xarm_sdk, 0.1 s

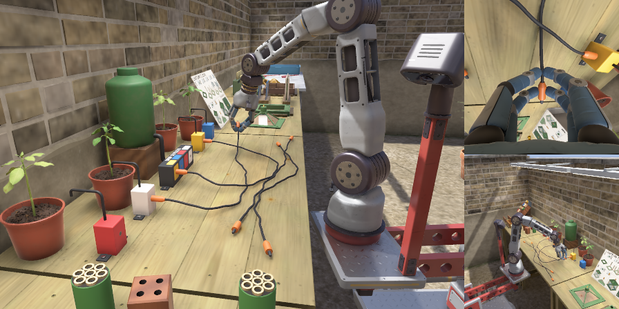R 655 -378 90, 23 -26 -94, 97 12 20, 0, tips 19 -7 147, 18 10 148, -18 12 146, -18 -12 146. Base. Camera 686 881 409, 0 -95 -33, -100 1 -1
arm.set_servo_cartesian([654.8, -377.7, 90.2, 167.8, 16.1, 93.8])
arm.set_gripper_position(2)
arm.move_thumb(18.5, -6.6, 147.2)
arm.move_index(18.4, 9.7, 147.8)
arm.move_middle(-18.4, 12.3, 146.1)
arm.move_ring(-18.4, -11.8, 145.9)
base.move(0.0, 0.0, 0.0)

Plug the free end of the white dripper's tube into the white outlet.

arm.set_servo_cartesian([663.1, -347.6, 95.1, 170.1, 17.3, 103.9])
arm.set_gripper_position(0)
arm.move_thumb(18.4, 25.3, 126.7)
arm.move_index(18.4, -34.5, 115.7)
arm.move_middle(-18.4, -28.5, 119.4)
arm.move_ring(-18.4, 27.4, 119.5)
base.move(0.0, -0.1, 0.0)
